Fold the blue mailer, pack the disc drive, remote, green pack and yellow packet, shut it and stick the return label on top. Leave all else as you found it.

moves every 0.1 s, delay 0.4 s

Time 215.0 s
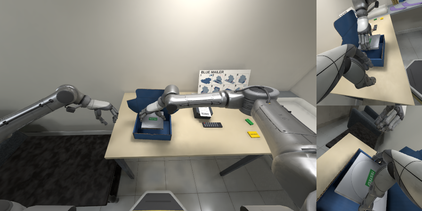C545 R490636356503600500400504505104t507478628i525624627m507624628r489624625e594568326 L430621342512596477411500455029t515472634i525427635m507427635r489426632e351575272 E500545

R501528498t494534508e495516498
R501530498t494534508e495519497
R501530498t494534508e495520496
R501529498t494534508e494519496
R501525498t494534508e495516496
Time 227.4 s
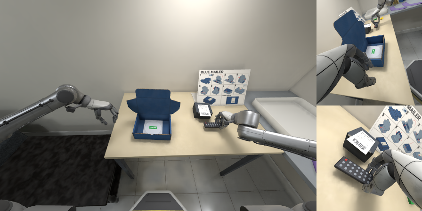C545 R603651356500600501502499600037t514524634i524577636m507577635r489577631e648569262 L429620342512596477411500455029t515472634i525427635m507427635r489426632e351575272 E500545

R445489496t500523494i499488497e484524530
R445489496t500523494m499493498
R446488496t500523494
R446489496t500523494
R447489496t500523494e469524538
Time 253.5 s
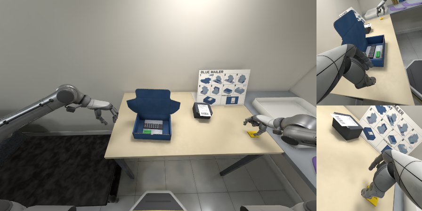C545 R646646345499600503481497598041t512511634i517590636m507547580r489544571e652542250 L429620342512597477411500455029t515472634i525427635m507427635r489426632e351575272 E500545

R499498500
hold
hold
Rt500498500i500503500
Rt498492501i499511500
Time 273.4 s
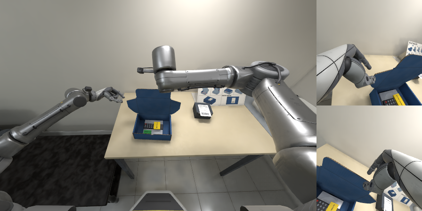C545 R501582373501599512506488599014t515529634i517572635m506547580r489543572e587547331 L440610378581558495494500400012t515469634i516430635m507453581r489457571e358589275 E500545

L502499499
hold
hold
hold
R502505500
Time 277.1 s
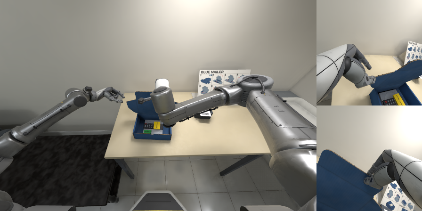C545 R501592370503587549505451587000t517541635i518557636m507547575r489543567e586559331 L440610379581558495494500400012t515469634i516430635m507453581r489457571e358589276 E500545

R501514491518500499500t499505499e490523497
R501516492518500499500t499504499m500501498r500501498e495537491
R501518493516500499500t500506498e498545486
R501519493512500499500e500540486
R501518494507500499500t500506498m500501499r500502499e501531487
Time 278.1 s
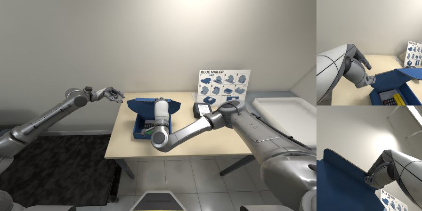C545 R500602361505544590502410544000t518545633i517559637m507548568r489546560e580586325 L440610379581558495494500400012t515469634i516430635m507453581r489457571e359589276 E500545

R502508497498500500500e502513492
R502510498t500500499e502512492
R502512498499500500500t500499499e502514491
R502514499t499496499i500499498e503518487
R502516500t500498500i500496498m500500502r500499502e504521484
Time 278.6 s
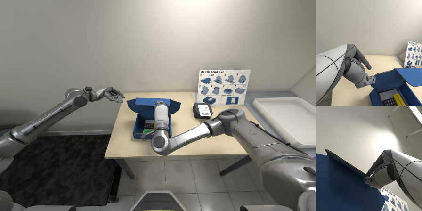C545 R500606360505545589502411545000t517544634i517563637m507548568r489546561e581594321 L440610379581558495494500400012t515469634i516430635m507453581r489457571e359589276 E500545

R502517502t499496500i500499497r500499503e504522483
R502517503t499491500i500501496m500500504r500499506e503521484
R502512502t498487500i500503496m500500505r500499506e502513489
Ri500503496r500499506e500504496
Rt499496500i500501498r500500504
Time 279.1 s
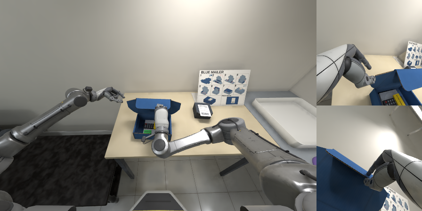C545 R500613359505547588502411546003t517539634i516568637m507548570r489545561e583603315 L440610379581558495494500400012t515469634i516430635m507453581r489457571e359589276 E500545

Rt500501501i500499500m500500502r500500503
Ri500496501m500500502
Rm500500502
Rt500501500i501494501m500500502
Ri501493500m499500502
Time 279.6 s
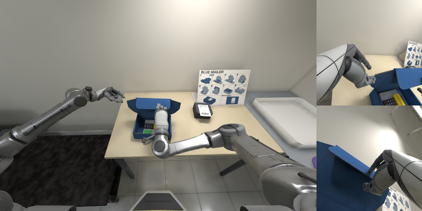C545 R500617360505547588502412547019t515527634i516576633m507548575r489544570e584608311 L440610379581558495494500400012t515469634i516430635m507453581r489457571e359589276 E500545

Ri501492500m499500502
Ri501492500m500500502
Ri501492500m500500502
Ri501492499
Ri501492499
Ri501492498
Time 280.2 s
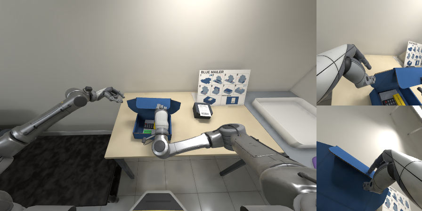C545 R500617360505547588502411546017t515529634i516576635m507547578r489544571e584608311 L440610379581558495494500400012t515469634i516430635m507453581r489457571e358589276 E500545

R502499500499500500500
R505490497496498500500e510502494
R509479495493495500500e520499493
R515474496493491500500i500497499
R521475499493488500500t500499500i499500500
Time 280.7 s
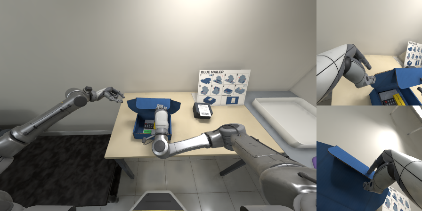C545 R500617360505546588502411546015t515529634i516573636m507547580r489544571e584608311 L440610379581558495494500400012t515469634i516430635m507453581r489457571e358589276 E500545

R525480502493486500500t500498500i499503500
R528483502494485501500t500498500i499505501e555459491
R529487502494484502500i500505501e558454485
R530491502493483502500i500504501e557452477
R531492502493483502500i500503500e554450471
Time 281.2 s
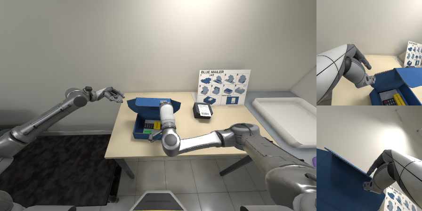C545 R505607358494556583495417556012t515529634i517568634m507547580r489544571e597603308 L440610379582558495494500400012t515469634i516430635m507453581r489457571e359589276 E500545

R532492502493484502500t500501500i499500500e548451467
R533493501493486502500e540456465
R534495501494488501500t501502500i500499500
R535496501496491500500i500499500
R534496501497494500500t501506499i501495499m500500499r500500499
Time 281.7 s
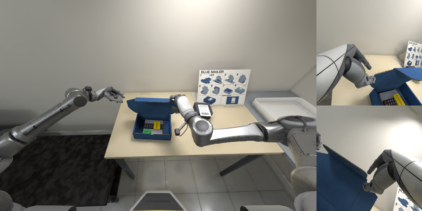C545 R519602359470565570479424562017t515527634i517574635m507547580r489544571e626579298 L440610379581558495494500400012t515469634i516430635m507453581r489457571e358589275 E500545

R523498500t500501500i500499500m500500501r500500501
R509499499499499500500t500501500i500499500m500500501
Rt500504499i500496499m500500499r500500499
Rt500499500i499500500m500500499r499500500
Rt500503499i500497499r500500499
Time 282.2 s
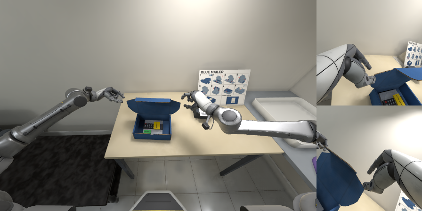C545 R535600360458571557468430564015t515529634i516573635m507547580r489544571e643561280 L440610379581558495494500400012t515469634i516430635m507453581r489457571e358589276 E500545

R500499499t500498501i500501501m500500501r500500501
hold
R499499498
Rt500499500
hold
hold
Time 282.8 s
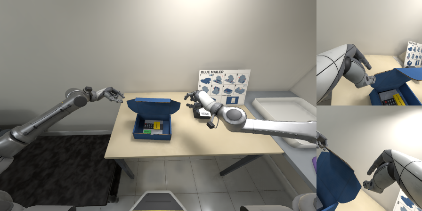C545 R539600360457572555467431564009t516533634i517569635m507547579r489543571e644560278 L440610379581558495494500400012t515469634i516430635m507453581r489457571e358589276 E500545

hold
R501498501499500501500
R501498506498502502500
R502497511496504504500e497508504
R503497515494506505500e497514503
R505498518492507506500e496518503
R506500519489508508500e495521503
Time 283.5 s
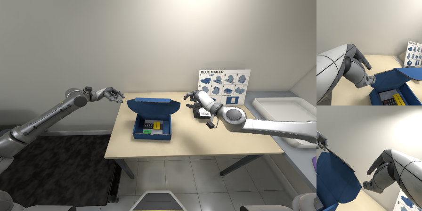C545 R539599360457572555468431565012t515531634i517570636m507547580r489544571e644560278 L440610379581558495494500400012t515469634i516430635m507453581r489457571e358589276 E500545

R507503520487508509500e494523503
R508505519486508510500e493523503
R507508517484508511500e492527502
R506511513483506512500e491529500
R505513509483504512500e491530498
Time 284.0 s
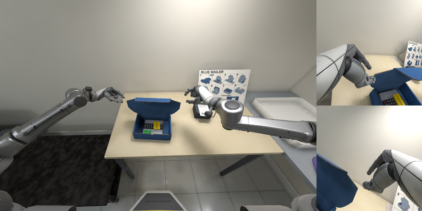C545 R541599369454574549482439577012t515531634i517570636m507547580r489544571e642567279 L440610379581558495494500400012t515469634i516430635m507453581r489457571e358589276 E500545

R504513505483503513500e491528497
R502513501483502514500e491526497
R500511498485500513500e491525496
R498508496487499513500e491523496
R498506494489499512500e492519495
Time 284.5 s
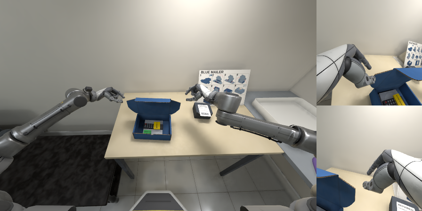C545 R544604377442576531502464593012t515531634i517570636m507547580r489544571e639580279 L440611379581558495494500400012t515469634i516430635m507453581r489457571e358589275 E500545

R498504494491499510500e494515496
R498502494493498508500e495512498
R498500496496498506500e496508499
R499500497498500503500
hold
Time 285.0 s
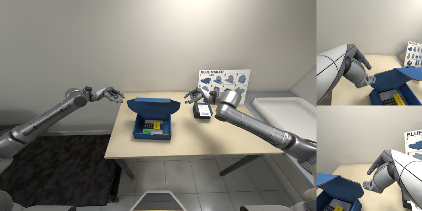C545 R543610375424564511507492599012t515531634i517570636m507547580r489544571e635593276 L440610379581558495494500400012t515469634i516430635m507453581r489457571e358589275 E500545

R500499499500500500500
hold
R500499499
R498500499 L502500499
R493504498 L507504498
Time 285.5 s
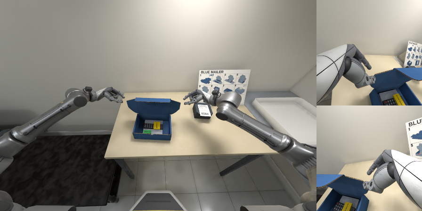C545 R541610373418557505506500600012t515531634i517570636m507547580r489544571e633596274 L440610379581558495494500400012t515469634i516430635m507453581r489457571e358589275 E500545

R489507498 L512507498
R487509499 L514508499500500499500
R487509499 L514508499
R486509498 L514509498
R488507498 L512508498
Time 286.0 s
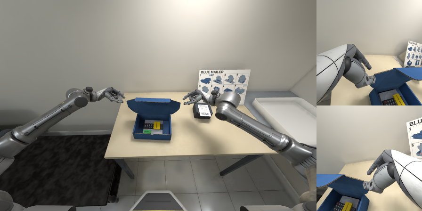C545 R541611374418557505506500600012t515531634i517570636m507547580r489544571e632598275 L440611379581558495494500400012t515469634i516430635m507453581r489457571e359590276 E500545

R494504499 L507504498
R498501499
hold
Rt501503500i500497500 Lt500498500i500501500
Rt501505500i500494500 Lt500496500i500504500
